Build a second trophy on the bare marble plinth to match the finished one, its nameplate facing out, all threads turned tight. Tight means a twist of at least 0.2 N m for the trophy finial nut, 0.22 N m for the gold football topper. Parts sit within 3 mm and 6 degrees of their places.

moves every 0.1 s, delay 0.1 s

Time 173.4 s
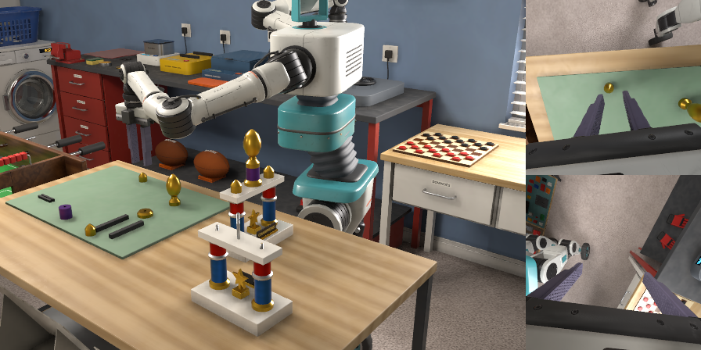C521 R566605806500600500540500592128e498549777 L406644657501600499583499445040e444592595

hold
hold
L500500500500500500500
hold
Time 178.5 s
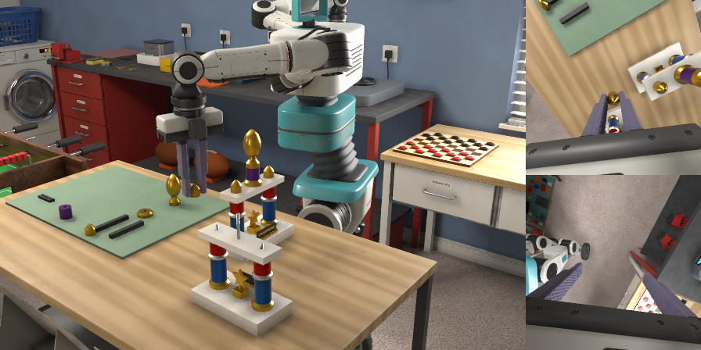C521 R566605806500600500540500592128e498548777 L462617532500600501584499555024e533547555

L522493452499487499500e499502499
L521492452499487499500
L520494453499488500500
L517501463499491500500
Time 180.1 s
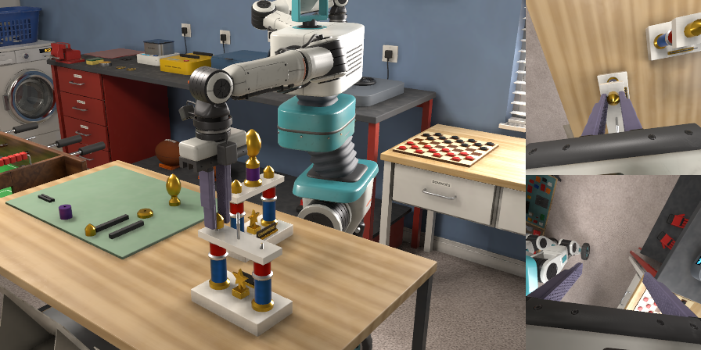C521 R566605806500600500540500592128e498548777 L476620502500600500566500575024e531551553

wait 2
L500501500
L500502500500503500500
L500501500500521500500e502506499
L501500500500541500500
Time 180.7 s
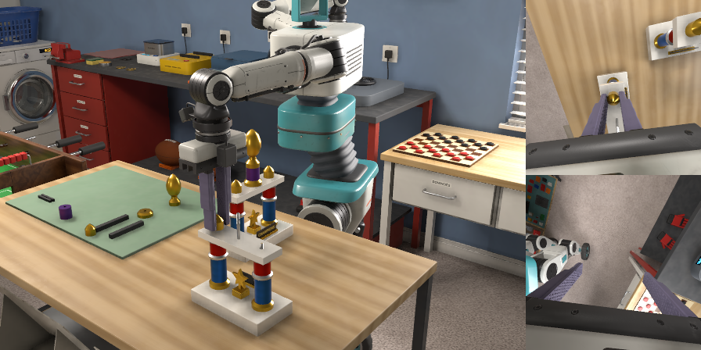C521 R566605806500600500540500592128e498548777 L476621502500600500567500574024e531551553

L501500500500549500500
L501500500500550500500
L501500500500551500500e502507499
L501500500500551500500
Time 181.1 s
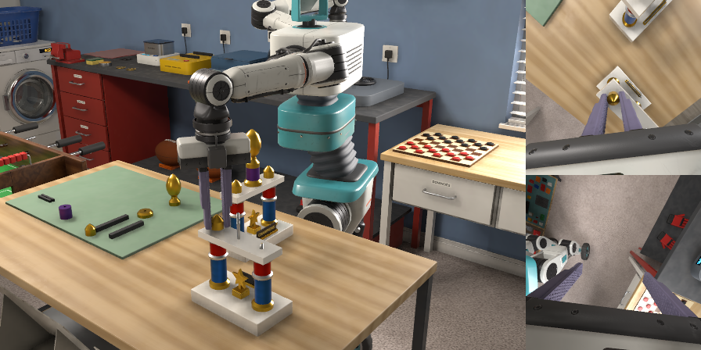C521 R566605806500600500540500592128e498548777 L476621502500600500599500515024e531553552

L501500500500551500500
L501500500500551500500
L501500500500551500500e501507499
L501500500500551500500
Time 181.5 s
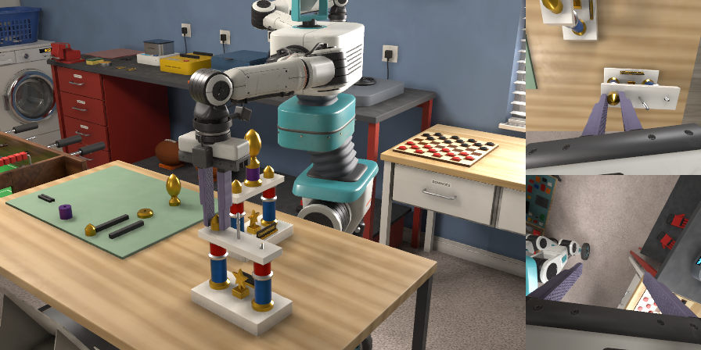C521 R566605806500600500540500592128e498548777 L476621502500600500581500441024e532555552

L501500500500551500500
L501500500500551500500
L501500499500551500500e499506498
L501500499500551500500
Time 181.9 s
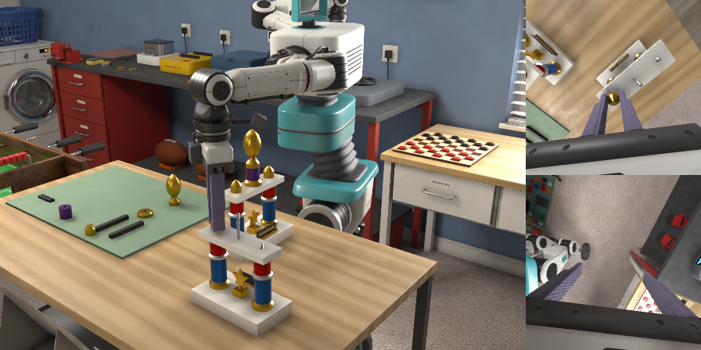C521 R566605806500600500540500592128e498548777 L476621502500600500517500401024e532557552

L501500499500551500500
L501500499500551500500
L501500499500551500500e501504500
L501500499500550500500
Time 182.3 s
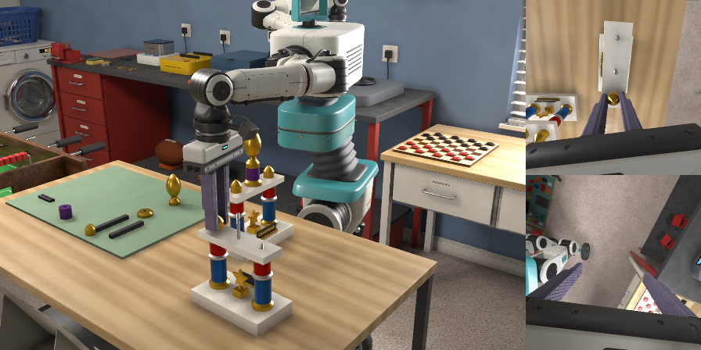C521 R566605806500600500540500592128e498548777 L476621502500600500443500418024e532559552

L501500499500550500500
L501500499500551500500e500503500
L501500499500551500500
L501500499500551500500
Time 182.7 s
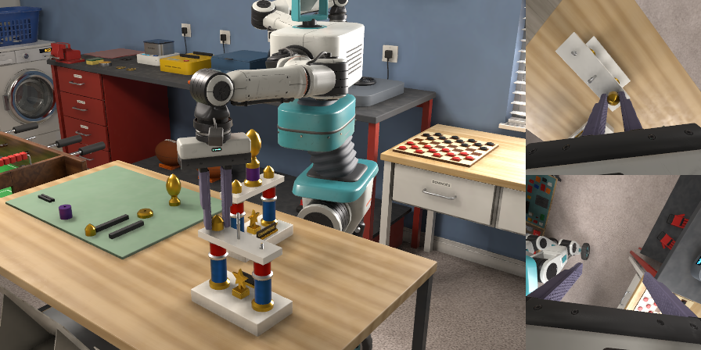C521 R566605806500600500540500592128e498548777 L476621502500600500402500481024e532560551

L501500499500551500500e499504499
L501500499499547500500
L501500499499529500500
L501500499500510500500
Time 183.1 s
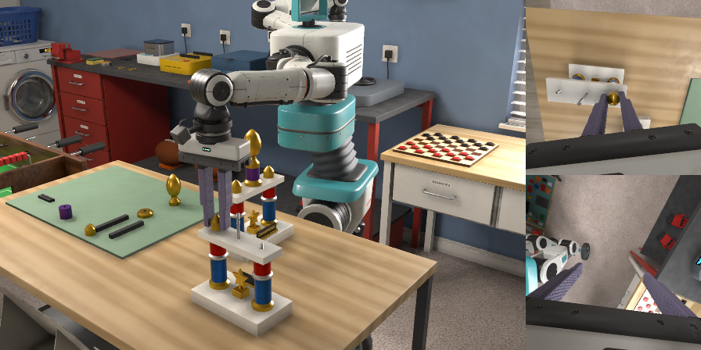C521 R566605806500600500540500592128e498548777 L476621502500600500415500553024e532561551

hold
hold
L501500499500500500513
hold
hold
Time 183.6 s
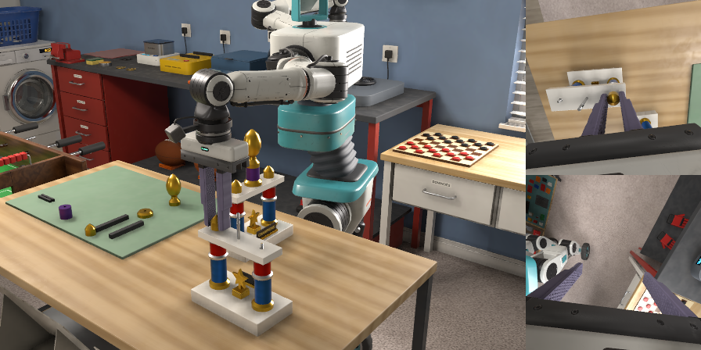C521 R566605806500600500540500592128e498548777 L476621502500600500421500561024e532561551

hold
L499500500500496500500
L499500501500477500500
L500500501500456500500
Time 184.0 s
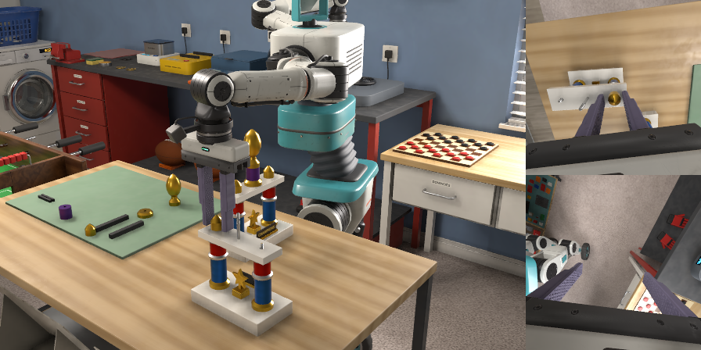C521 R566605806500600500540500592128e498548777 L476621501500600500419500559037e532561551

L500500500500447500500e500500500
L500500500500446500500
L500500500500445500500
L500500500500445500500e500499500
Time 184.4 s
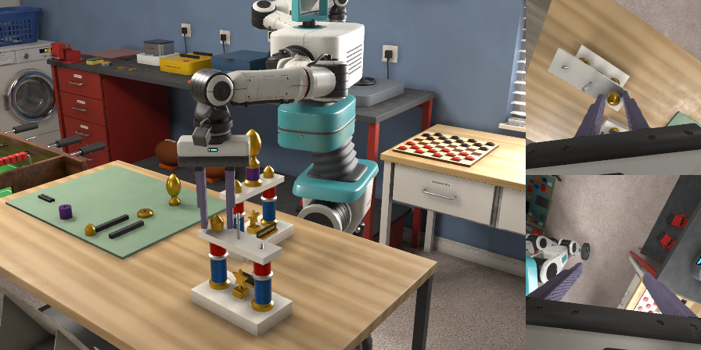C521 R566605806500600500540500592128e498548777 L476621502500600500400500490037e532560551

L500500500500446500500
L499500500500446500500
L500500500500445500500
L500500500500445500500e501498501
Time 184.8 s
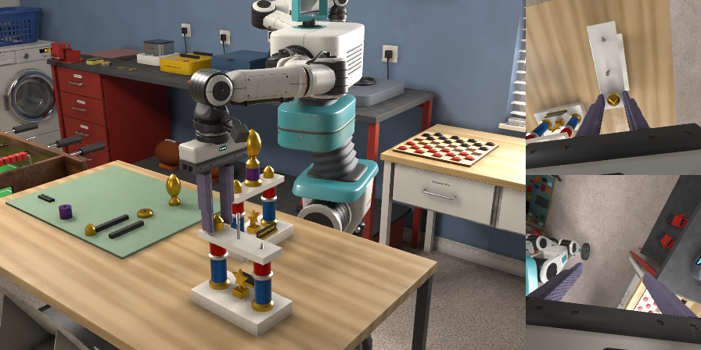C521 R566605806500600500540500592128e498548777 L476621502500600500440500420037e532559551

L501500500500446500500
L500500500499446500500
L500500500499445500500e501497501
L500500500500445501500
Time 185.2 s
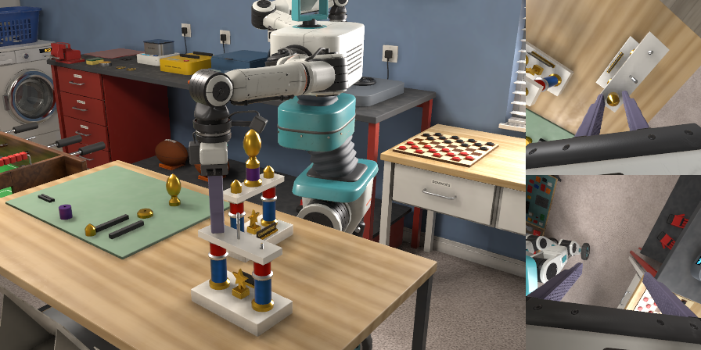C521 R566605806500600500540500592128e498548777 L476621502501600500519500402037e532557552

L500500500500446501500
L500500500500446500500e499496500
L499500500500446500500
L499500500500445500500
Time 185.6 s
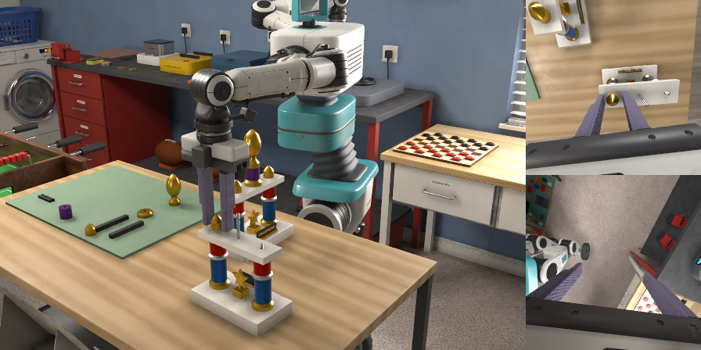C521 R566605806500600500540500592128e498548777 L476621502500600500585500447037e532556552

L500500500500445500500e500497501
L501500500500446500500
L500500500500446500500
L500500500500445500500
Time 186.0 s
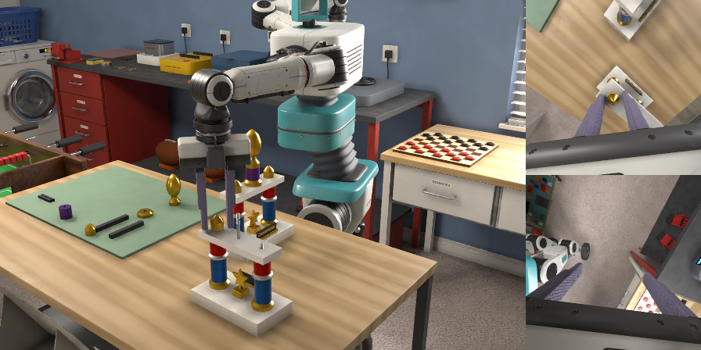C521 R566605806500600500540500592128e498548777 L476621502500600500596500527037e531554552

L500500500500445500500e499495501
L500500500500446500500
L500500500500446500500
L500500500500446500500e498494501
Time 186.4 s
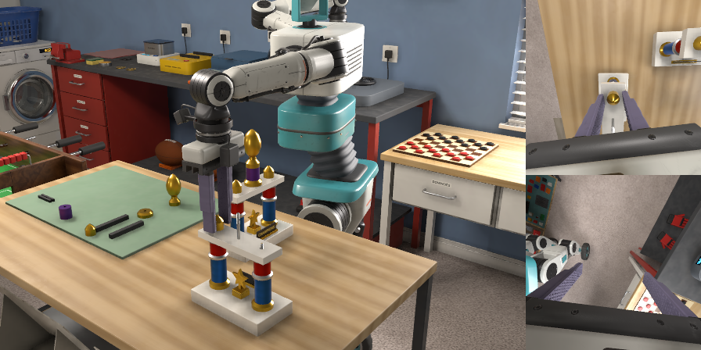C521 R566605806500600500540500592128e498548777 L476621502500600500545500589037e531551553

L500500500500445500500
L500500500500449500500
L500499500500469500500
L500499500500489500500
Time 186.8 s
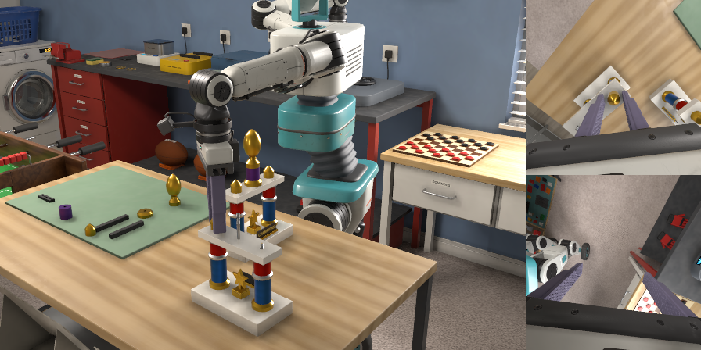C521 R566605806500600500540500592128e498548777 L476621501500600500467500594037e530547554

L500500500
L500500500501500500463
hold
hold
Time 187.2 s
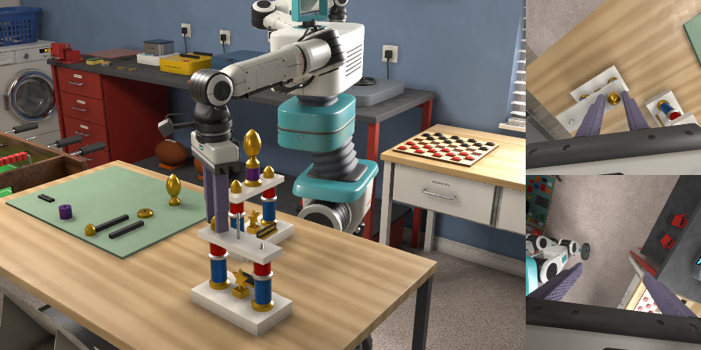C521 R566605806500600500540500592128e498548777 L476621502500600500457500590037e529546554

hold
L500500499499504500500
L500500499499524500500e504507499
L500500499500544500500
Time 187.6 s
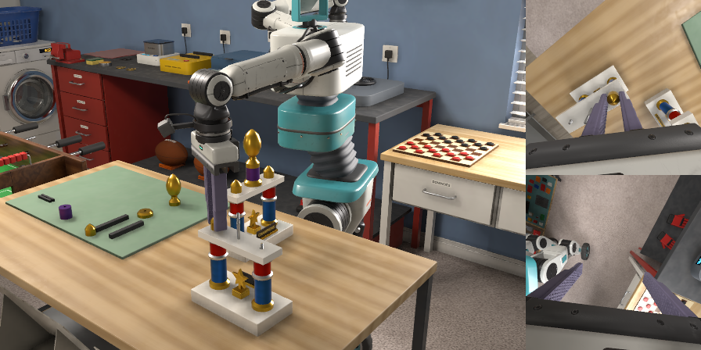C521 R566605806500600500540500592128e498548777 L476621502500600500460500592025e529547554

L500500499500553500500
L500500500500554501500
L500500500500555501500e503508498
L500500500500555500500
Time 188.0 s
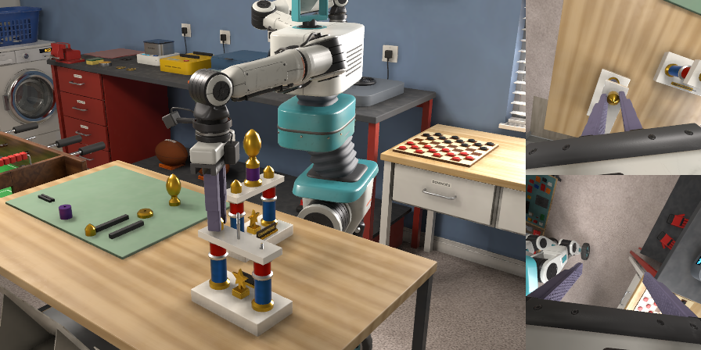C521 R566605806500600500540500592128e498548777 L476621502500600500532500595025e530550553

L500500500500555500500
L501500500500555500500e503508499
L501500500500555500500
L501500500500555500500
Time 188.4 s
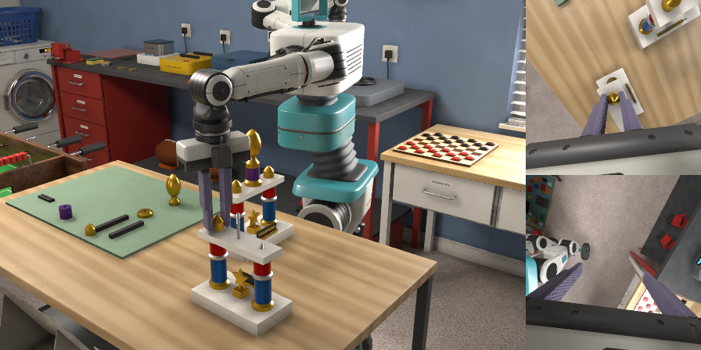C521 R566605806500600500540500592128e498548777 L476621502500600500592500540025e531553552

L501500500500555500500e501507499
L501500500500554500500
L501500500500554500500
L501500500500555500500
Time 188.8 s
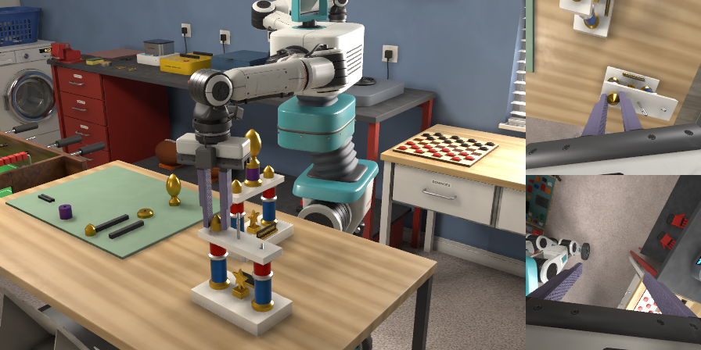C521 R566605806500600500540500592128e498549777 L476621502500600500591500460025e532556552

L501500500500555500500e501505499
L501500500500555500500
L501500500500555500500
L501500500500555500500e501507499
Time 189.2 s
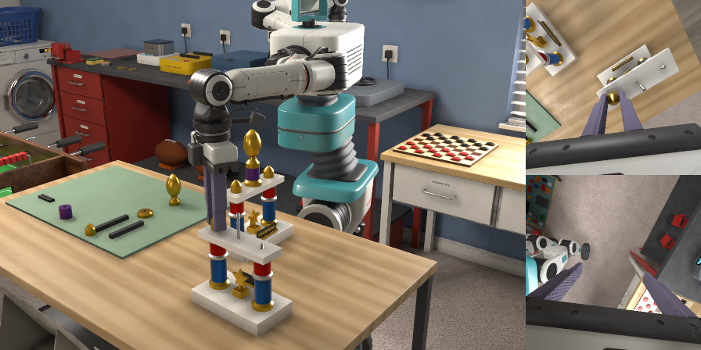C521 R566605806500600500540500592128e498548777 L476621502500600500531500405025e532557552

L501500500500555500500
L501500499500555500500
L501500499500554500500
L501500499500554500500e499504499
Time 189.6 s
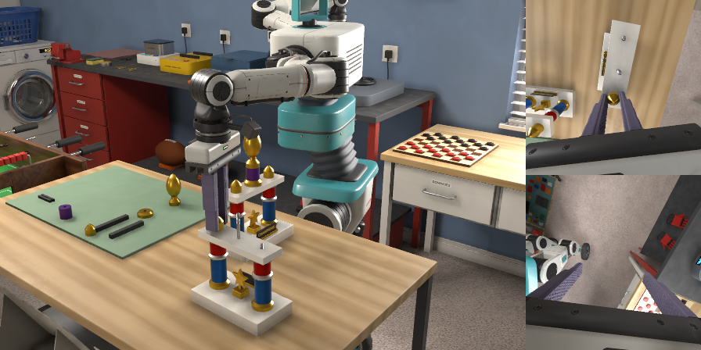C521 R566605806500600500540500592128e498548777 L476621502499600500451500413025e532559552

L501500499500555500500
L501500499500555500500
L501500499499555500500e500504499
L501500499499555500500
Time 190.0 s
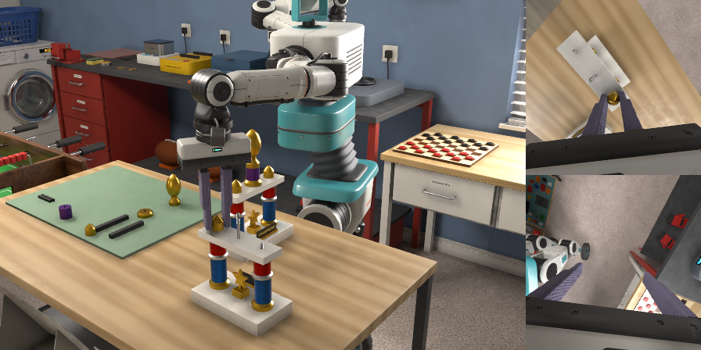C521 R566605806500600500540500592128e498548777 L476621502499600500403500478025e532560551

L501500499500555500500
L501500499500551500500
L501500499500531500500
L501500499499511500500
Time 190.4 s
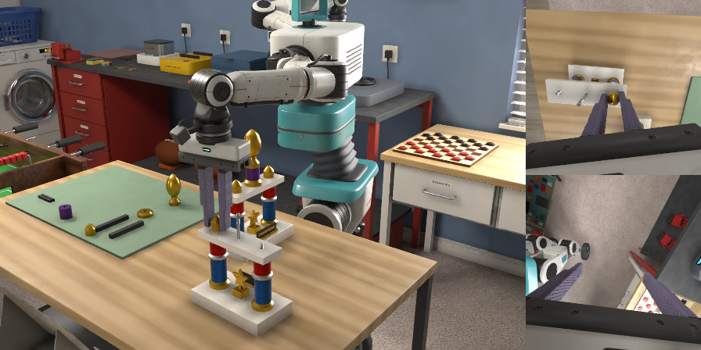C521 R566605806500600500540500592128e498548777 L476621502500600501417500556025e532561551

hold
hold
L500500499500499500512
hold
hold
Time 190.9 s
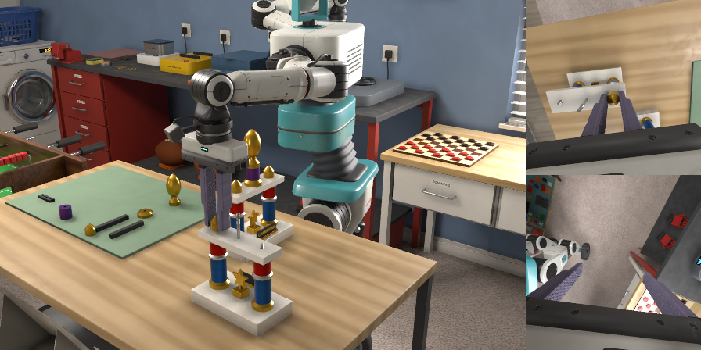C521 R566605806500600500540500592128e498548777 L476621502500600500423500564025e532561551

hold
L500500500
hold
L500500500500496500500
L500500500500477500500e499503499
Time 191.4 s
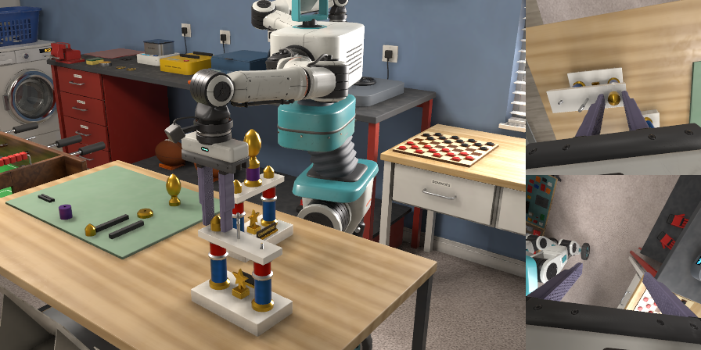C521 R566605806500600500540500592128e498548777 L476621502500600500422500563037e532561551

L500500500500456500500
L500500500500447500500
L500500500500445500500e500498500
L500500500500445500500
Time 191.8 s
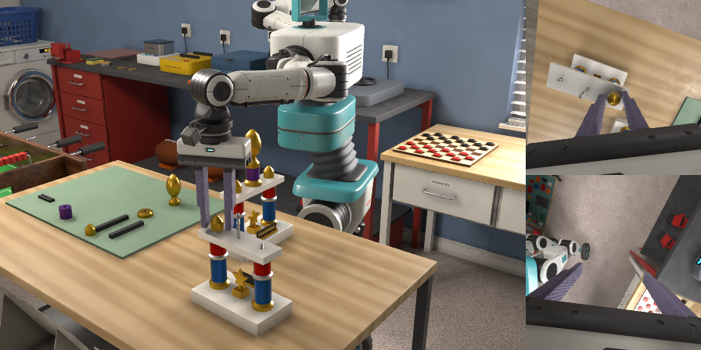C521 R566605806500600500540500592128e498548777 L476621501500600500401500513037e532561551

L500501500500445500500
L500500500500445500500e501499501
L500500500500445500500
L499500500500445501500
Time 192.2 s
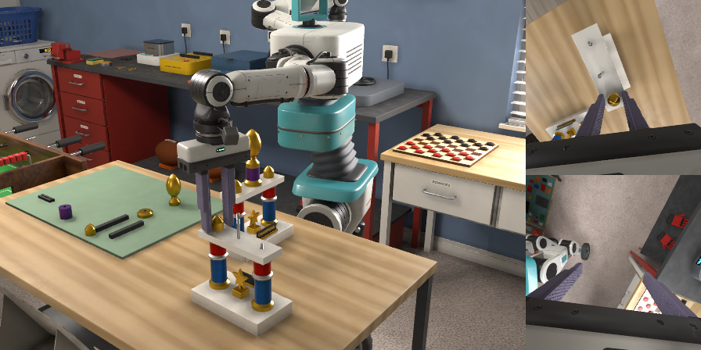C521 R566605806500600500540500592128e498548777 L476621502500600500424500435037e532560551

L500500500500445500500
L501499500500446500500e501498501
L500500500500446500500
L500500500500445500500
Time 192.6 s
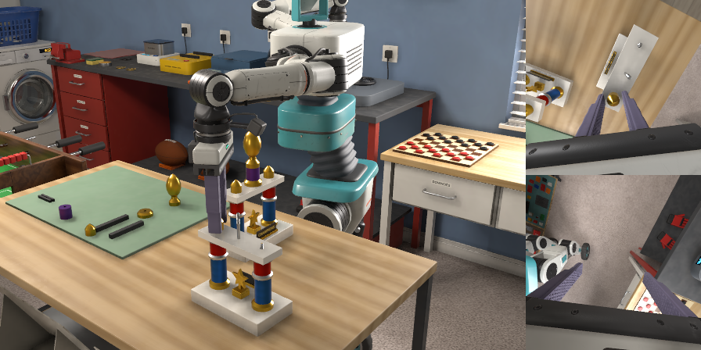C521 R566605806500600500540500592128e498548777 L476621502500600500496500400037e532558552

L500500500500445500500e499496500
L500500500499445500500
L500500500499445500500e502499501
L500500500500445500500
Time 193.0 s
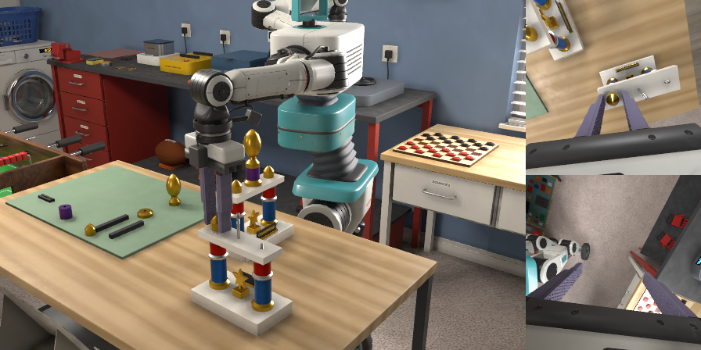C521 R566605806500600500540500592128e498548777 L476621501500600500572500430037e532556552

L500500500500445500500
L500500500500445500500
L500500500500446500500e499495501
L500500500500446500500
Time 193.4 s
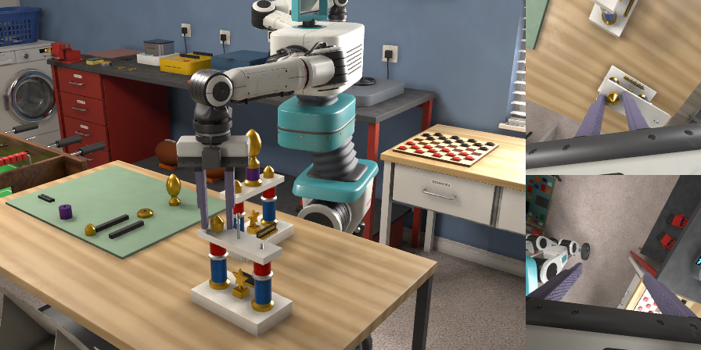C521 R566605806500600500540500592128e498548777 L476621501500600500600500506037e531554552

L499500500500445500500
L500500500500445500500e500496501
L500500500500445500500
L500500500500445500500
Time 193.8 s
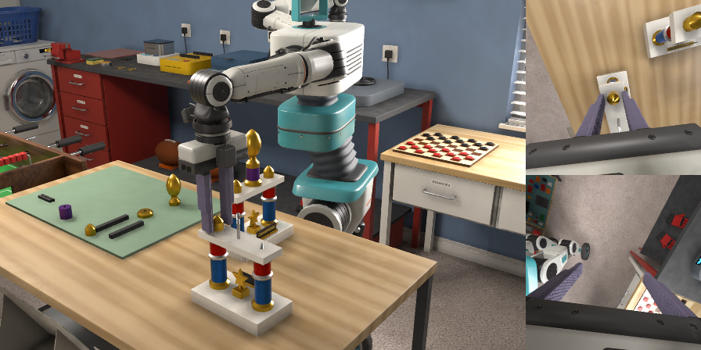C521 R566605806500600500540500592128e498548777 L476621501500600500563500578037e531552553

L500500500500445500500e499493502
L500500501500445500500
L500500500500449500500
L500500500500469500500
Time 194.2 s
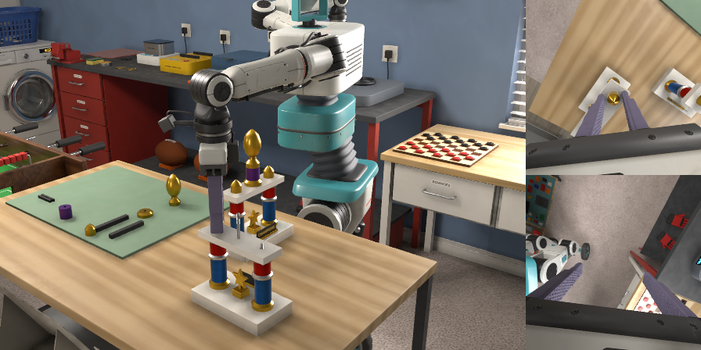C521 R566605806500600500540500592128e498548777 L476621502500600500484500599037e530549553

L500500500500489500500
hold
L500500500500500500463
hold
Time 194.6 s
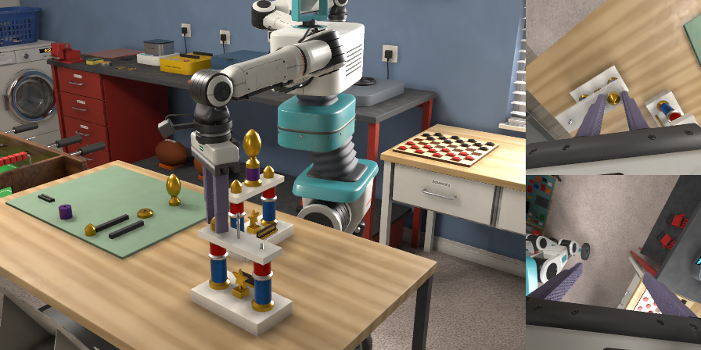C521 R566605806500600500540500592128e498548777 L476621502500600500457500590037e530547554

hold
hold
hold
hold
L500500499500504500500e502504500
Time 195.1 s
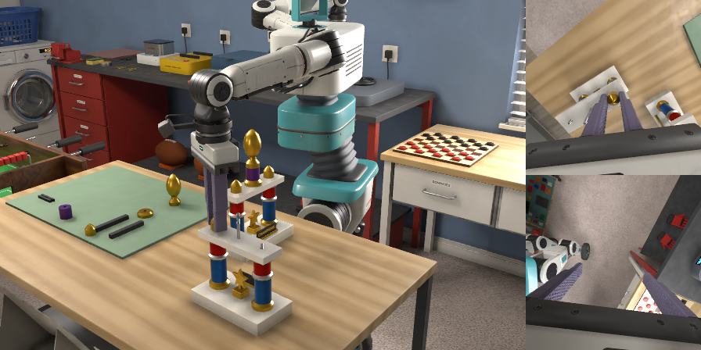C521 R566605806500600500540500592128e498548777 L476621502500600500457500590025e530547554

L500500499500523500500e501507498
L500500499500544500500
L500500500500554500500
L500500500500555500500e502509498
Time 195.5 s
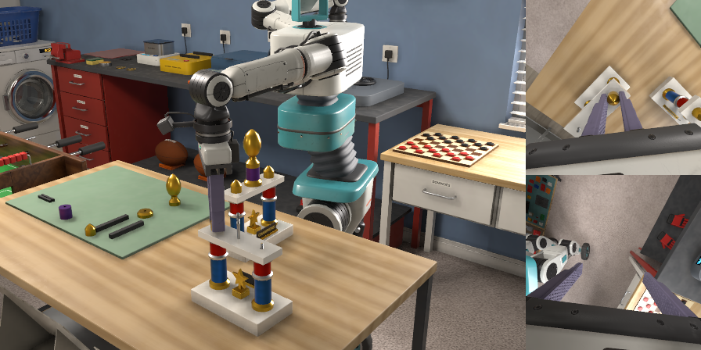C521 R566605806500600500540500592128e498548777 L476621502500600500490500599025e530549553

L500500500500555500500
L501500500500555500500
L501500500500555500500e501506498
L501500500500555500500
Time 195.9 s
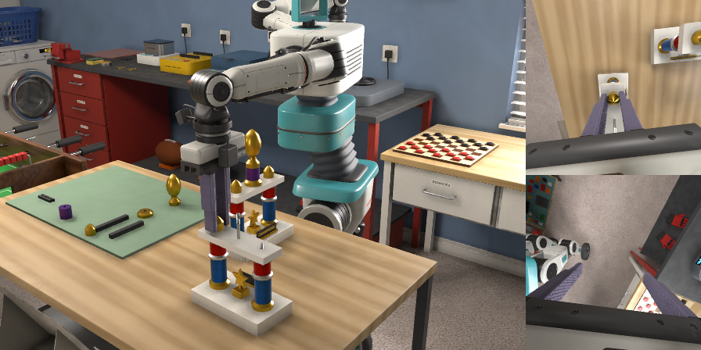C521 R566605806500600500540500592128e498548777 L476621502500600500567500574025e531552553

L501500500500555500500
L501500500500555500500e500506498
L501500500500554500500
L501500500500554500500e500507498
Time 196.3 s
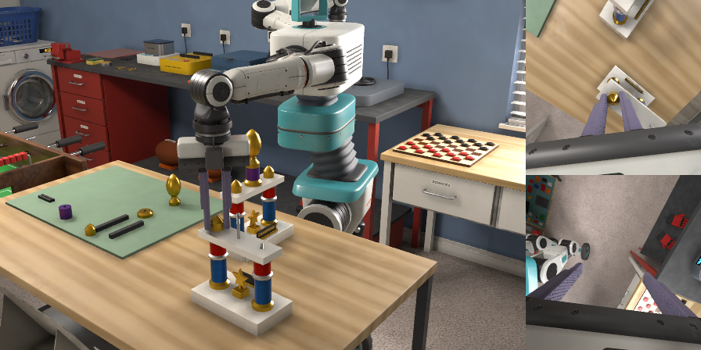C521 R566605806500600500540500592128e498548777 L476621502500600500600500500025e532555552

L501500500500555500500
L501500500500555500500
L501500500500555500500e499505498
L501500500500555500500
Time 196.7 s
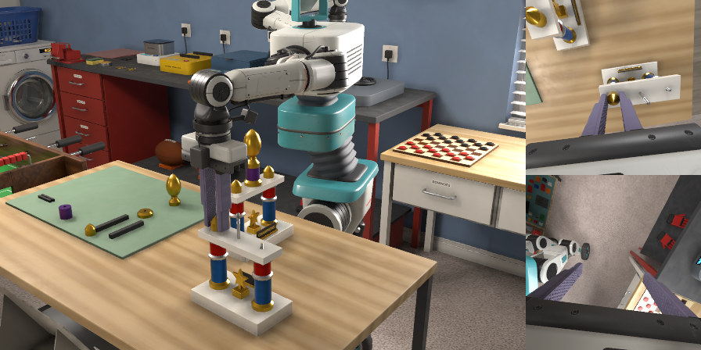C521 R566605806500600500540500592128e498548777 L476621502500600500568500426025e532557552

L501500500500555500500
L501500500500555500500e500504499
L501500500500555500500
L501500499500555500500
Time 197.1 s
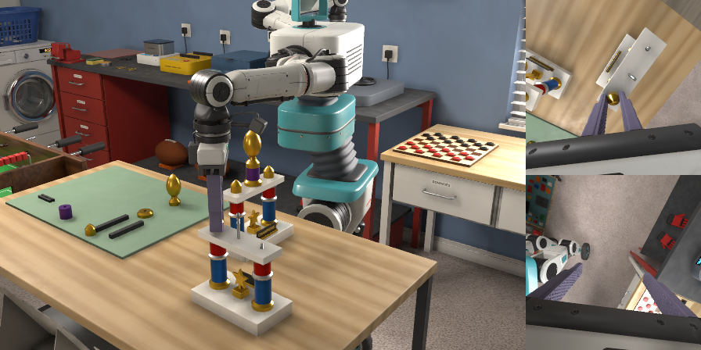C521 R566605806500600500540500592128e498548777 L476621502500600500491500400025e532559552

L501500499500554500500e500503500
L501500499500554500500
L501500499500555500500e502504501
L501500499500555500500
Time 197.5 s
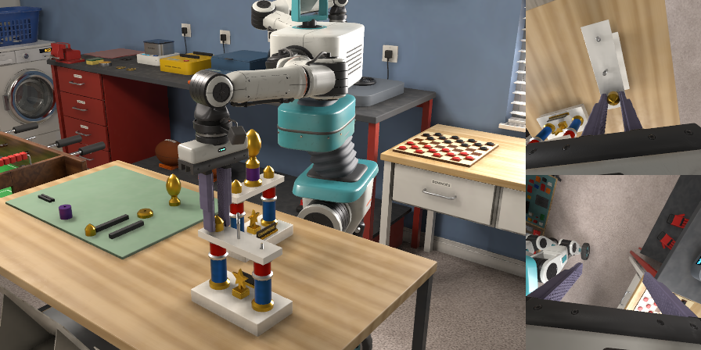C521 R566605806500600500540500592128e498549777 L476621502500600500420500440025e532560551

L501500499500555500500
L501500499499555500500e500504499
L501500499499554500500
L501500499500551500500
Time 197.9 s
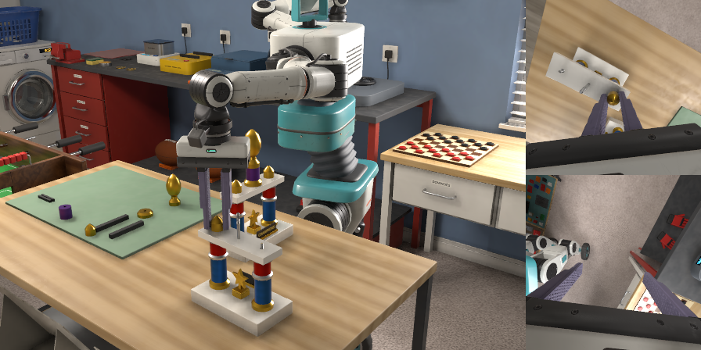C521 R566605806500600500540500592128e498548777 L476621502500600500402500519025e532561551

L501500499500532500500
L501499499500511500500
hold
hold
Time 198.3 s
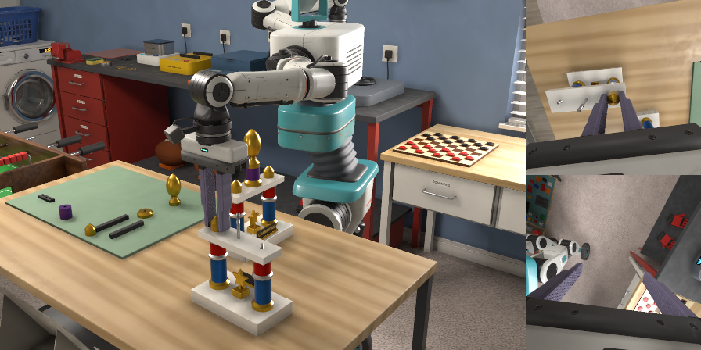C521 R566605806500600500540500592128e498548777 L476621502500600500422500563025e532561551

L500499499500499500512
hold
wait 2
L500500500
hold
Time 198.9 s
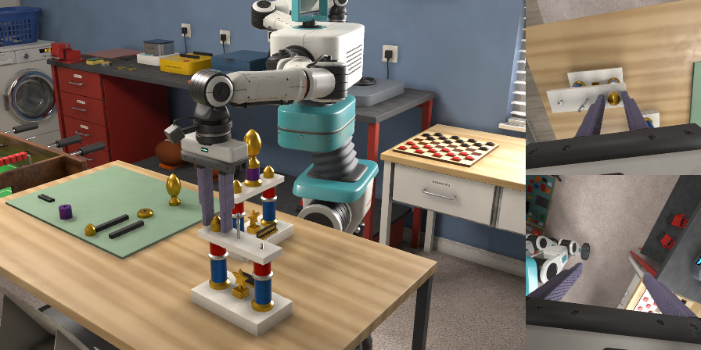C521 R566605806500600500540500592128e498548777 L476621501500600500422500563037e532561551

L500500500500496500500
L500500500500477500500e502502501
L500500500500456500500
L500500500500447500500
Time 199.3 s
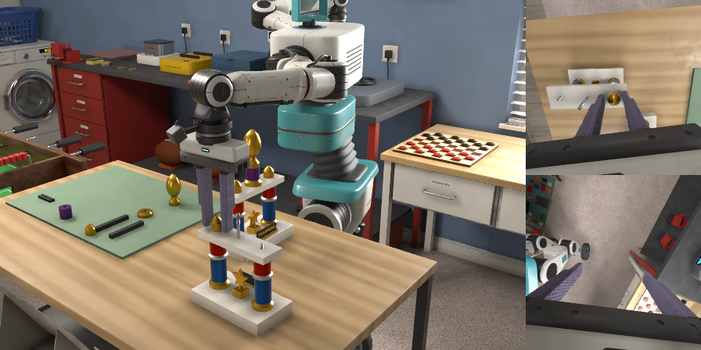C521 R566605806500600500540500592128e498548777 L476621502500600500414500550037e532561551

L500500500500446500500e500499500
L500500500500445500500
L500500500500445500500
L500500500500445500500e501498501
